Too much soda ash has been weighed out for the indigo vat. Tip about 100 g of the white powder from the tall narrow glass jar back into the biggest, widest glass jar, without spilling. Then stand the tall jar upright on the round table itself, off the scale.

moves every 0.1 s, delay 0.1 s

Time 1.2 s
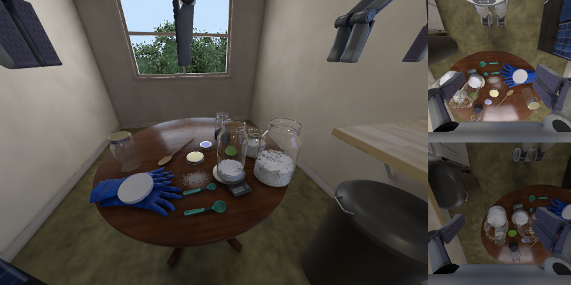C531 R566500319500600500401500488120e538472265 L477500292500600500401500488120e431471251

hold
R495503503498501500500
R487508509494501500500
R477517516491501501500
R469527522489501502500
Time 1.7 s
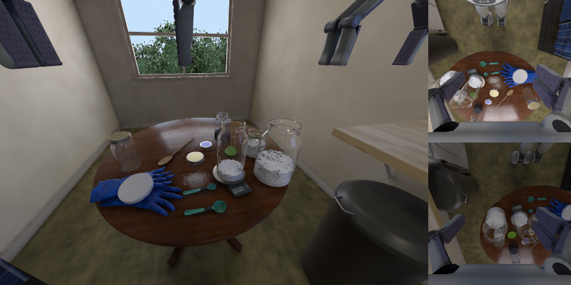C531 R563502321500600495401500489120e538473267 L477500292500600500401500488120e431471251

R465536522490501503500e496515523
R465542521492499502500e497511515
R468545517496497503500e499504506
R470547515499496503500e495503503
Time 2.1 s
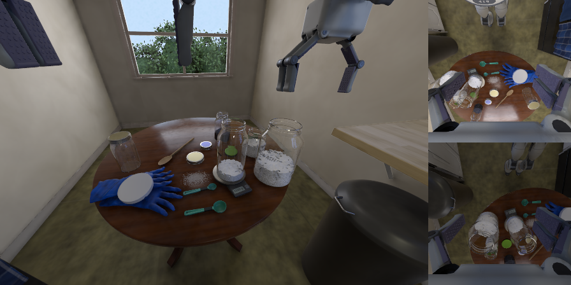C531 R549518330498598482401495488120e537479277 L477500292500600500401500488120e431471250

R473549514502495503500e494502500
R474551513505494503500e491501497
R476552511508494504500e490499494
R478551510510494504500e496496492
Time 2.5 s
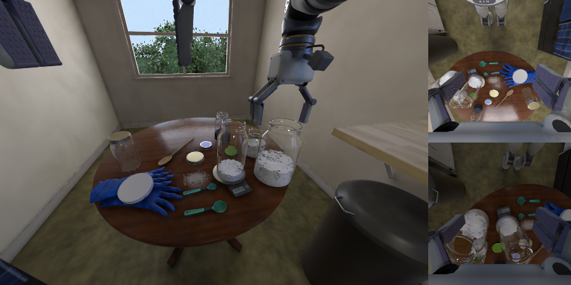C531 R539538335495599486402492481120e533480276 L477500292500600500401500488120e431471251

R479552509513493505500e504492490
R480553508516492506500e505491489
R482547507519493506500
R485541507520494507500
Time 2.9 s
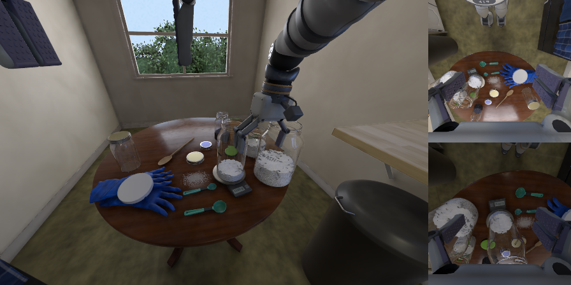C531 R531558339489599504405490470120e534478273 L477500292500600500401500488120e431471250

R489535506520496507500
R491530506521496507500
R493524505521497507500
R494519504521498507500
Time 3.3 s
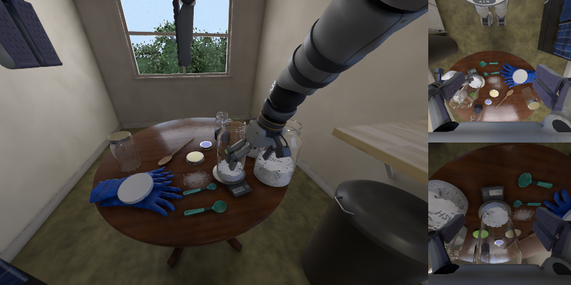C531 R527570341480595525408490463120e538476272 L477500292500600500401500488120e431471251

R496515503520499507500
R497512503520499507500
R498508503520499507500
R499505503520500507500
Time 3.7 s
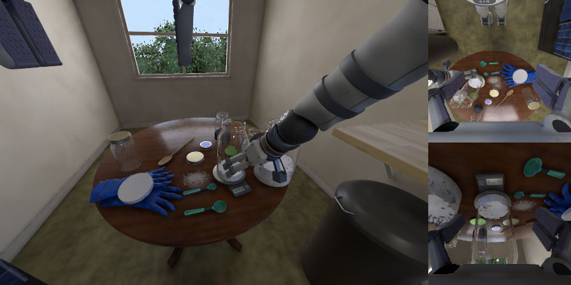C531 R525577343471581551409493459120e565478278 L477500292500600500401500488120e431471251

R499501504520501508500
R499498504520501508500
R500495504520501508500e548543513
R501494504520501507500e539544512
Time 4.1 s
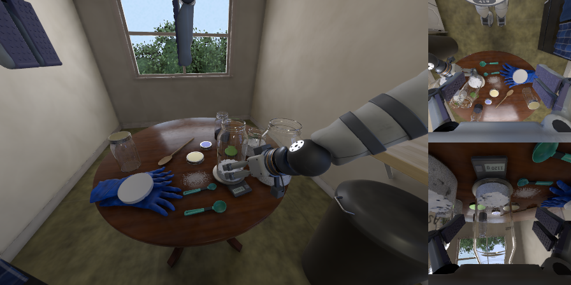C531 R524577344465564568409495458120e583488283 L477500292500600500401500488120e431471251

R502492504520502507500e530540511
R502490504520502507500
R502488504520502507500
R502484505520502507500
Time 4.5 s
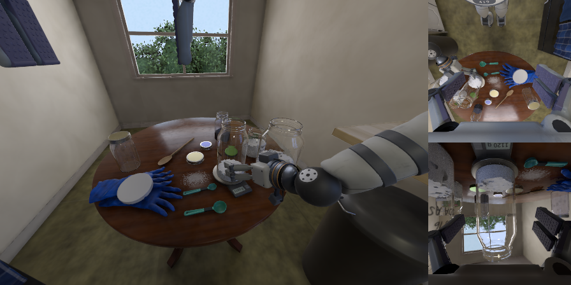C531 R525573345462541583408497460120e596503286 L477499291500600500401500488120e431471250

R502486503517502506500
R502490502514502504500
R501494502509501502500
R500497501
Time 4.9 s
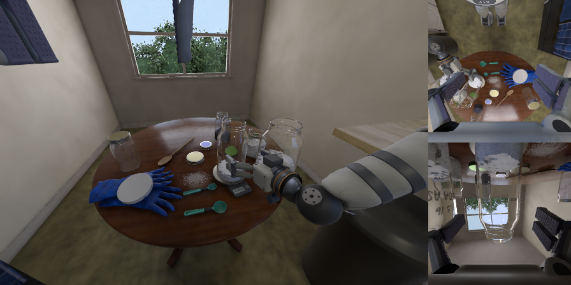C531 R526568346463519591407500462120e598512289 L477499291500600500401500488120e432471250

hold
hold
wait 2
R497504507501500500500
R494508515
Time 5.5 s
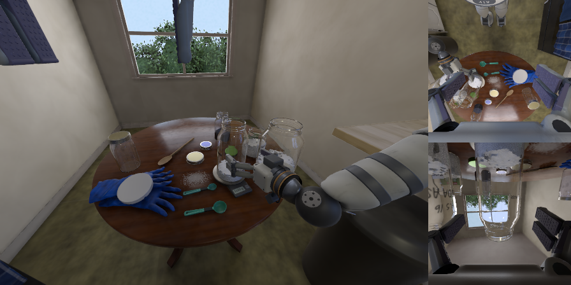C531 R526568347463518591407500462120e598513290 L477499291500600500401500488120e432471250

R490511525
R488510530
R487507534
R486504534
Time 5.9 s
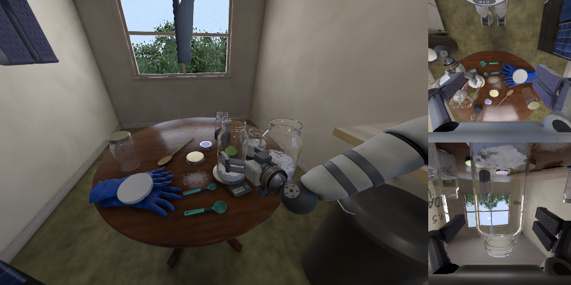C531 R522571356463517591407500462120e593515294 L477499291500600500401500488120e432471250

R487502531e484504509
R488500527
R492499520
R495502512
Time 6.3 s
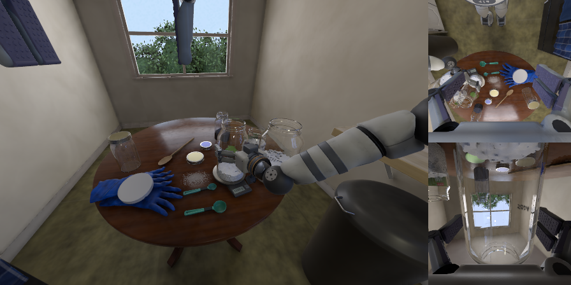C531 R517572369463517591407500462120e586517299 L477500292500600500401500488120e431471251

R498501506
R499499502
hold
R500500499500500500476
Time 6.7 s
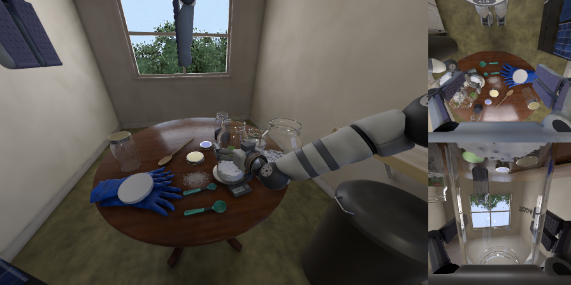C531 R516572371463517591407500462120e584517300 L477500292500600500401500488120e431471251

R500500500
hold
hold
hold
hold
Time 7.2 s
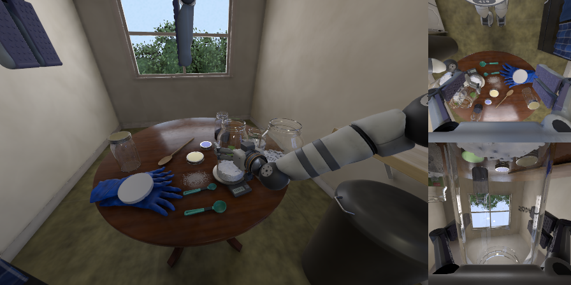C531 R516572371463517591407500462112e584517300 L477500292500600500401500488120e431471251

hold
hold
hold
hold
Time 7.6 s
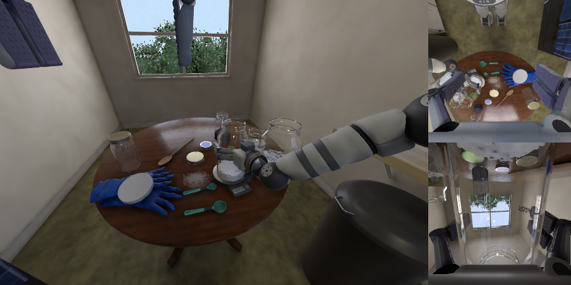C531 R516572371463517591407500462112e584517300 L477500292500600500401500488120e431471251

R500496500
R500491500
R500483500
R500475500
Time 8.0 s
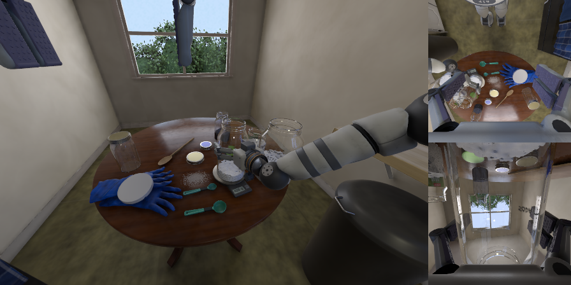C531 R517570371463518591407500462112e584515299 L477500292500600500401500488120e431471250

R499475500
R499479499
R500486500
hold
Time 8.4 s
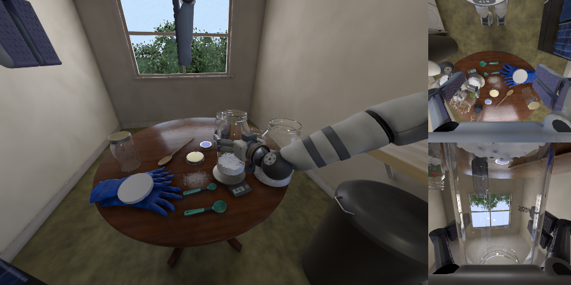C531 R516562371463517591407500462112e585509296 L477500292500600500401500488120e431471250

hold
R500498500
hold
R500498499
